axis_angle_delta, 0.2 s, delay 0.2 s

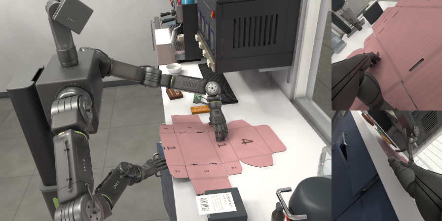R 281 -110 864, 22 22 -95, 67 67 31, 25, tips 46 87 63, 22 120 81, 4 129 86, -14 121 83, -34 103 72. L 579 110 881, -7 -2 -100, -5 100 -2, 81, tips 13 31 88, 18 -110 89, 3 -112 89, -11 -111 88, -26 -105 70. Base. Camera 315 -1042 1725, 4 86 -51, 99 -10 -8

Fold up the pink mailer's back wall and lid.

right position: 4.1 -0.9 7.1; rotation: 0.18 -0.12 0.98 10.1; gripper: 2.4; thumb: 0.0 0.0 0.0; index: 0.0 0.0 0.0; middle: 0.0 -0.1 0.1; ring: -0.1 0.1 -0.1; little: 0.0 0.1 -0.1
left position: -0.1 0.0 -0.4; rotation: 0.87 0.46 -0.15 0.6; thumb: 0.1 -0.1 0.0; index: 0.0 -0.1 0.0; middle: 0.0 0.1 0.2; ring: 0.0 -0.1 0.0; little: 0.0 0.0 0.0
base: 0.0 0.0 0.0
